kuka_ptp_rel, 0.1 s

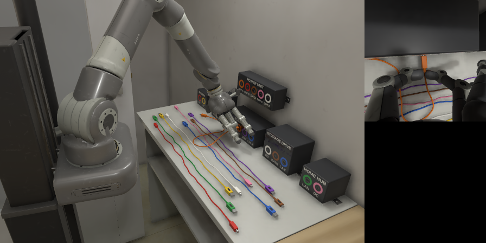R joints -49 40 -15 104 -36 35 137, 589 274 39, 36 -20 -91, 6 -97 24, 1, tips 0 -15 156, 30 122 159, 0 9 157, -30 123 159. Torso joints 703. Camera 123 -699 648, 22 85 -47, 97 -25 0

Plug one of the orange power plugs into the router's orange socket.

PTP_REL {A1 0.10, A2 0.04, A3 0.05, A4 -0.16, A5 0.04, A6 0.11, A7 -0.17}
GRIP(0.0)
SET_thumb({thumb_x 0.0, thumb_y 2.0, thumb_z -0.7})
SET_index({index_x 0.0, index_y -2.8, index_z 2.2})
SET_middle({middle_x 0.0, middle_y -2.3, middle_z -1.9})
SET_ring({ring_x 0.0, ring_y -2.6, ring_z 2.0})
